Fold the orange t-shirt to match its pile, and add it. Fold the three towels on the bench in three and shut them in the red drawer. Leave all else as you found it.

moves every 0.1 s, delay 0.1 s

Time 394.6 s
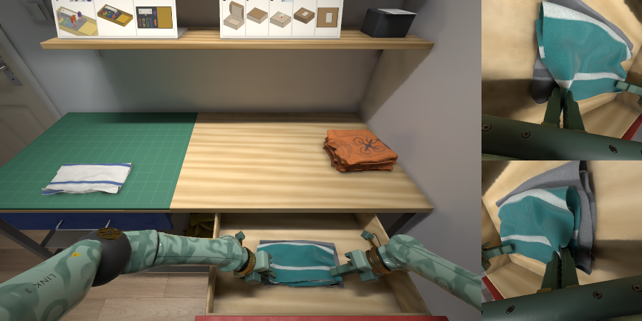C544 R572679306436577502577564498004e614590250 L524679307563577499577437498007e437592287 E500543

R501500499
hold
hold
R501500498 L499500499
R501500497 L499501498
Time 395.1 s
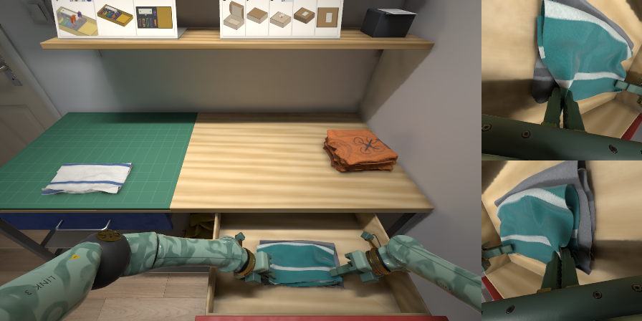C544 R572679306436577502577564498004e613590250 L524679307564577498577436498007e437592286 E500543

R501500496 L499501498
R501500496499500500500 L499500498e501496503
R501500496 L499500498
R501500497 L499500498
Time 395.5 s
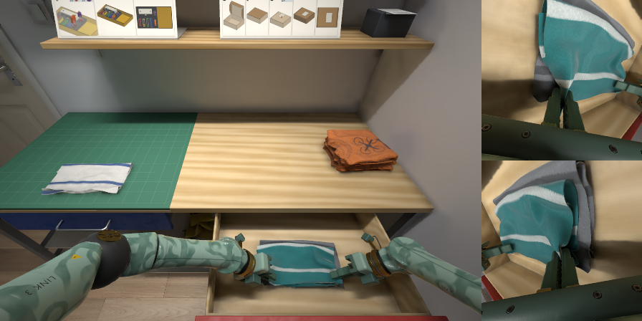C544 R572680305436577501577564498004e614590249 L525680306564577498577436499007e437592287 E500543

R501500498
L499500499
hold
hold
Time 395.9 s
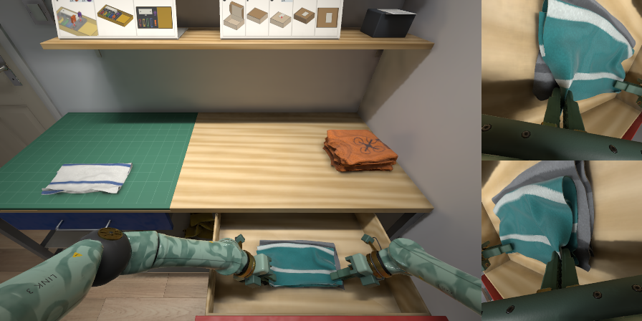C544 R572680304436577501577564498004e614590249 L524680305564577498577436498007e437591287 E500543

R501497499500500500521 L499498500501499500518
R501495499 L499496500
R500495500 L500495500
R500496500 L500496500
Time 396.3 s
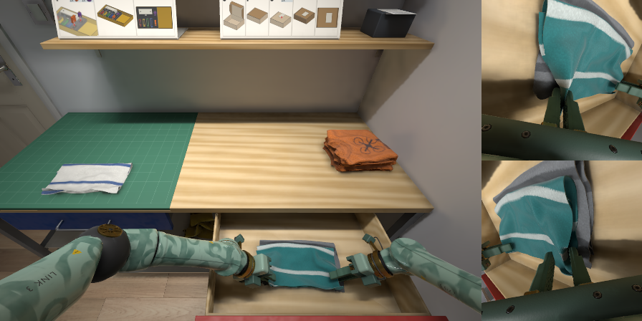C544 R572679304436577501577564498025e615589249 L524679305564577499577436499006e436590288 E500543

R502494500501500499500 L498495499
R506491500501499498500 L494492499500500501500
R515487500500499495500 L484487499500500504500
R522482500500500491500 L477482500500500509500
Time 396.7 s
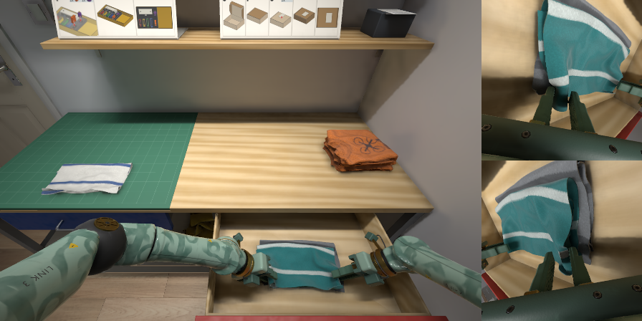C544 R575675304439579501579561499025e618586248 L521675305562579500579438498025e433585292 E500543

R517475502500500488500 L482476502500500512500
R507471503500500488500 L492471504500500513500
R503468507500500487500 L497468508500500514500
R502467510499500487500 L498467510500501514500
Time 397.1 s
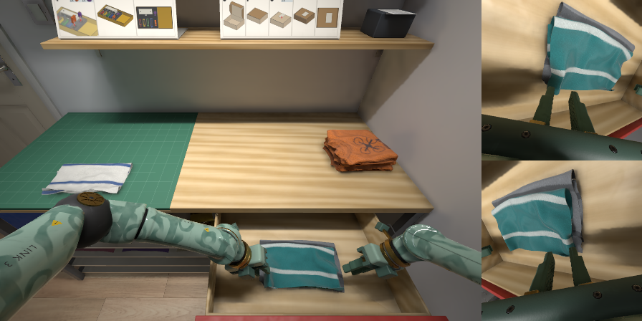C544 R580665305452588502588548498025e624577247 L516666307549587500587451499025e430577297 E500543

R501468511499500488500 L498467510500501513500
R499470511500500490500 L498469510500500511500
R496471510500499492500 L495471510499500508500
R493472510499499494500 L493472511499501506500
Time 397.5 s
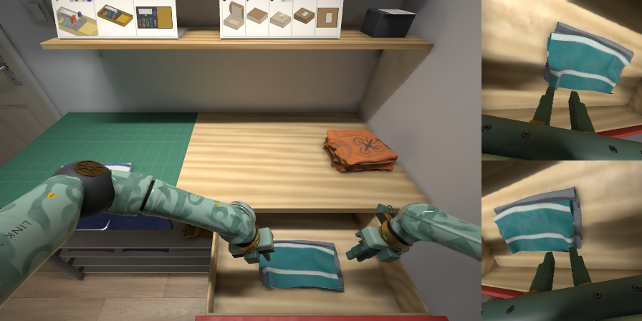C544 R580652310467595501595533498025e627569249 L515652311533594501594467498025e435564303 E500543

R488473511499500495500 L489473512500501506500
R484474512500500495500 L487473512500500506500e496474505
R480475512500500495500 L483474512500500505500e493474504
R477476512500500495500 L481476512500500505500
